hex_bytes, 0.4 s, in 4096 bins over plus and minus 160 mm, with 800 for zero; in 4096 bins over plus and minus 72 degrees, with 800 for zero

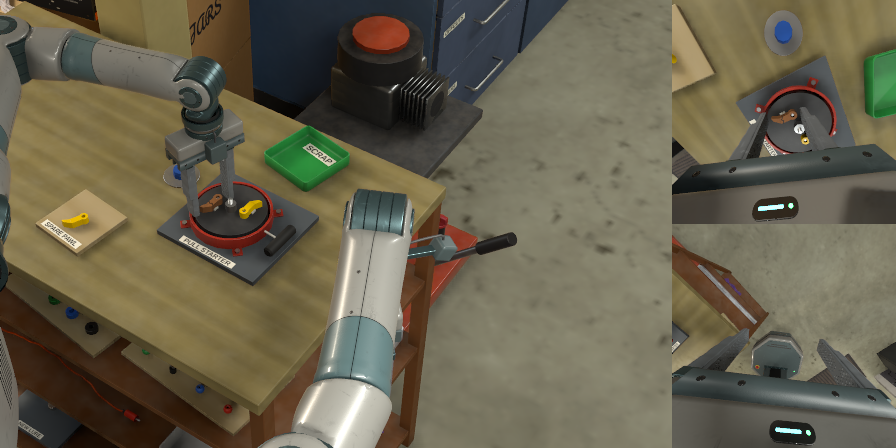R 60 1120 854, 0 100 0, 13 0 -99, 128. L -205 1325 1367, 0 100 0, 80 0 60, 60. Base. Camera 1382, 1 71 70, 100 -1 0

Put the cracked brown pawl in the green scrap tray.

8008008008008008000007FC8027FA800800800F31800800800
